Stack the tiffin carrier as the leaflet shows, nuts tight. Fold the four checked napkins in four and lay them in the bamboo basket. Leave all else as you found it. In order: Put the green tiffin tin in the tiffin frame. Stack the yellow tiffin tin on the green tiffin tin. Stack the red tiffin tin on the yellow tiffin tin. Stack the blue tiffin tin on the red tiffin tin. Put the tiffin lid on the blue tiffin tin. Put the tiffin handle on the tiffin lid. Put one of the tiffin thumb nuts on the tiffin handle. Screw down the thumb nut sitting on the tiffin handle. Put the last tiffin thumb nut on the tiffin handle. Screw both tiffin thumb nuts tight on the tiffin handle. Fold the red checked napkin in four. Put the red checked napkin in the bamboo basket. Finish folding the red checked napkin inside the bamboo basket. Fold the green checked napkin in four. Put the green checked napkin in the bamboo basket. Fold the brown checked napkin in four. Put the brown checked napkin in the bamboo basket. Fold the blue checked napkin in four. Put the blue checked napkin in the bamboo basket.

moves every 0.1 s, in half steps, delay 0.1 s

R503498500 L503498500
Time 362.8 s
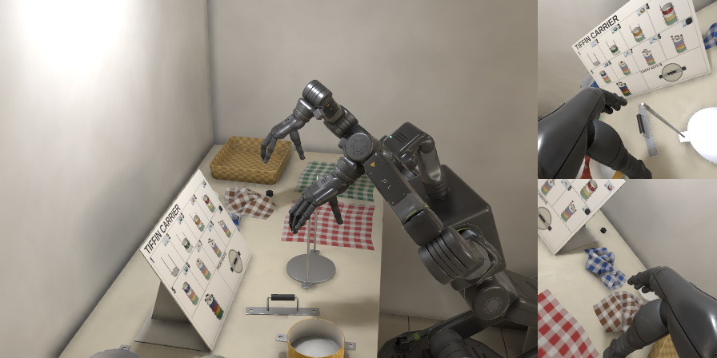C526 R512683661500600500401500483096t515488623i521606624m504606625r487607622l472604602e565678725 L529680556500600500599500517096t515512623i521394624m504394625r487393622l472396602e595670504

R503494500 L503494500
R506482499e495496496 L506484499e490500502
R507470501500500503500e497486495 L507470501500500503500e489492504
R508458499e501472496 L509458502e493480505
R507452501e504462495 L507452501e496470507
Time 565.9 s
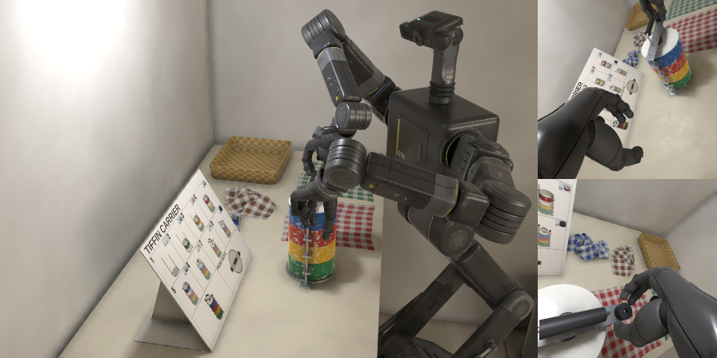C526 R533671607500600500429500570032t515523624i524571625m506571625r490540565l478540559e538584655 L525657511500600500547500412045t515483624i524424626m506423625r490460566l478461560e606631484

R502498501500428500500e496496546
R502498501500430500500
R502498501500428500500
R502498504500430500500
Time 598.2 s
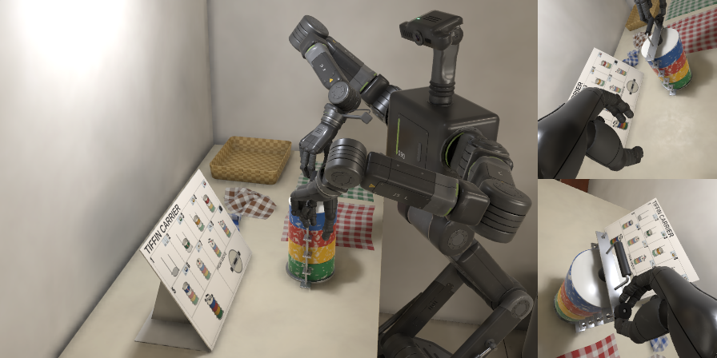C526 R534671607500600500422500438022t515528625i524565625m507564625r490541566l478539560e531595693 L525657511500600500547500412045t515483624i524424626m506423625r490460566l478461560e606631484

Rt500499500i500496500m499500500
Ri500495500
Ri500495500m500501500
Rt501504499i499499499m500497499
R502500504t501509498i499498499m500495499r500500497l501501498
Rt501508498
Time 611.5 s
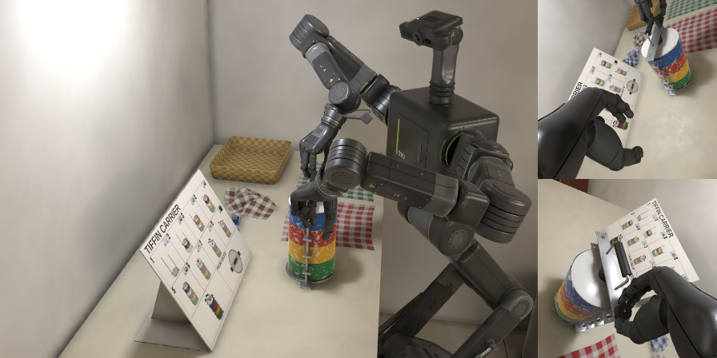C526 R533671607500600500421500438020t515527625i524562626m507563626r490540566l479539559e532595693 L525657511500600500547500412045t515483624i524424626m506423625r490460566l478461560e606631484

Rt501510497i499496497m499497497r500500498l500500498
Rt501515495i499493497m499495496r500500497
Rm500494497l501500497
R500496503500502500500t501513496i499492498r500500497
R500496503500512500500t501513497m500493498r500500497l501501498
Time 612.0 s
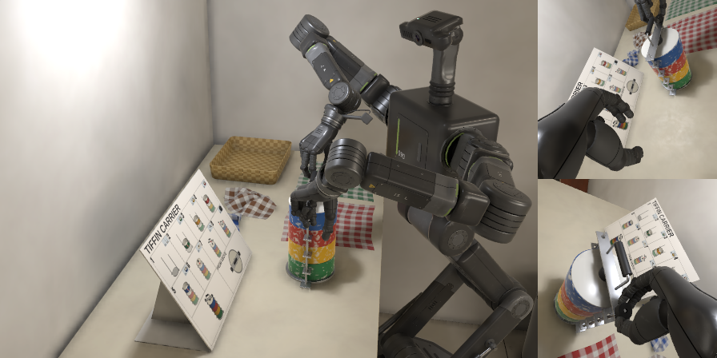C526 R534672607500600500421500438017t515530624i524562625m506563625r490540563l479540556e532595693 L525657511500600500547500412045t515483624i524424626m506423625r490460566l478461560e606631484

R500496503500524500500l500500498
R500498503500542500500r500500497l500500498e508470452
R500498503500554500500
R500498503500562500500i498493498r500501497l500501498
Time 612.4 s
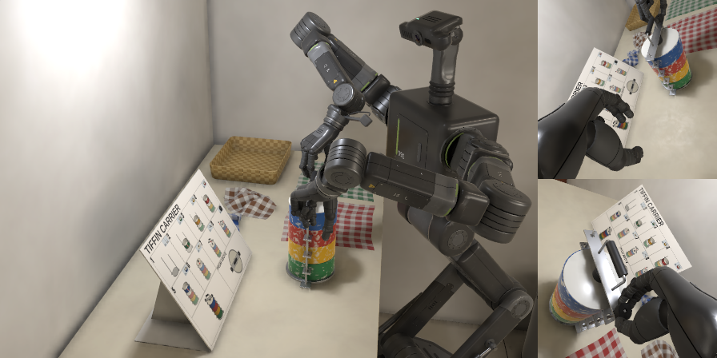C526 R534672607500600500409500460017t515529624i524561625m506563625r490540560l479540554e533590685 L525657511500600500547500412045t515483624i524424626m506423625r490460566l478461560e606631484

R500498503500564500500
R500498503500564500500e517470426
R502498504500564500500r500501498l500501498
R502498504500562500500
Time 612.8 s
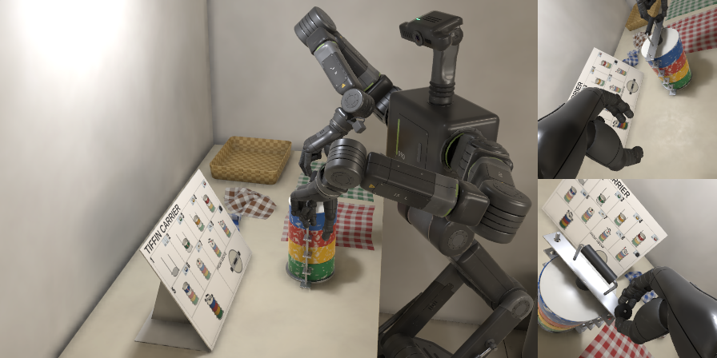C526 R533672607500600500400500502017t515529624i524561625m506563625r490541558l478541552e535585671 L525657511500600500547500412045t515483624i524424626m506423625r490460566l478461560e606631484

R502498504500564500500
R502498504502564501500r500502499
R502498504502564501500
R502498504500562500500e513494449
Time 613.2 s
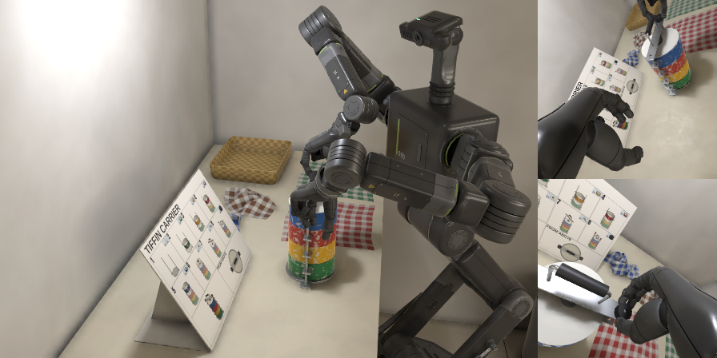C526 R533672607500600500410500543017t515529624i524561625m506563625r490543556l478542551e537583660 L525657511500600500547500412045t515483624i524424626m506423625r490460566l478461560e606631484

R500498503500562500500
R500498503500562500500
R503498503500564500500
R503498503500564500500
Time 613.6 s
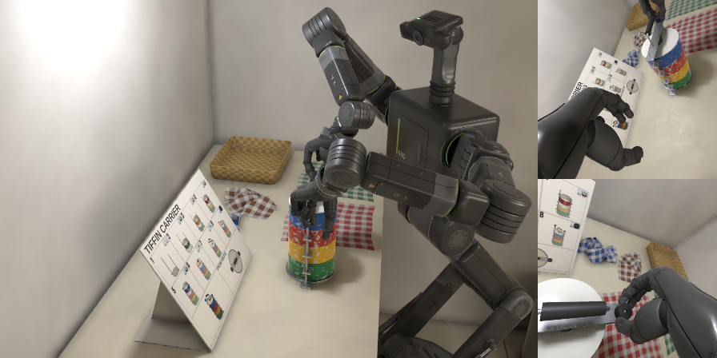C526 R533672607500600500436500577017t515529624i524561625m506563625r490543556l478542551e539583652 L525657511500600500547500412045t515483624i524424626m506423625r490460566l478461560e606631484

R502498501500560500500
R502498501500550500500
R503498503500538500500
R503498503500520500500
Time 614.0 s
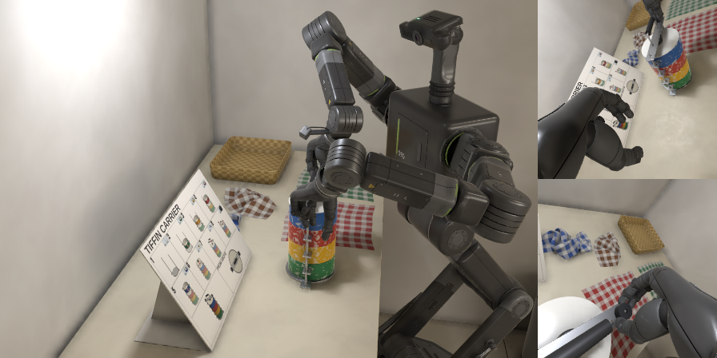C526 R533672607500600501467499594017t515529624i524561626m506563626r490543556l478542551e539585648 L525657511500600500547500412045t515483624i524424626m506423625r490460566l478461560e606631484

R500498503498508499500e505498497
Re506496499
hold
R503498503
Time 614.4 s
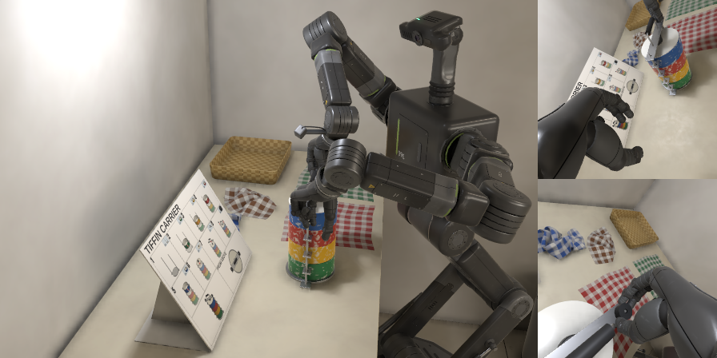C526 R533672607500600500470500595017t515529624i524561626m506563626r490543556l478542551e539584648 L525657511500600500547500412045t515483624i524424626m506423625r490460566l478461560e606631484

Rt501507499i499496499m500496499
Rt499500500i500499500m500499500
Rt500499500i500501500m500501500
Rt500499500i500502500m500502500
Rt500498500i500502500m500502500
Rt500497500i500503500m500503500
Rt500494500i500508500m500506500r500499504l500499503
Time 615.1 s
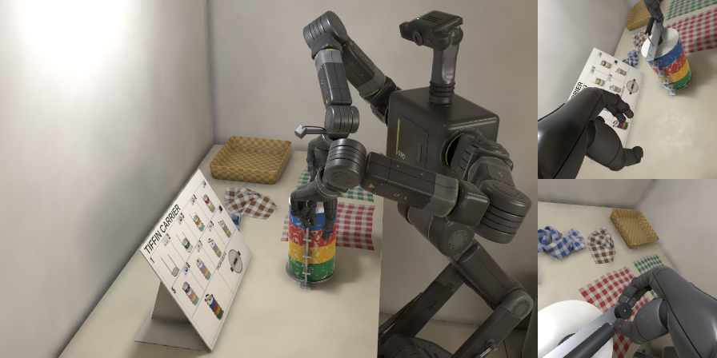C526 R534672607500600500470500595023t514527625i524564626m507566626r490543556l478542551e539584648 L525657511500600500547500412045t515483624i524424626m506423625r490460566l478461560e606631484

Rt501497500
R500498503i500504500m500503500r500498507l501498506
Rl500499504
R500498503500490500500r500500503l500500503
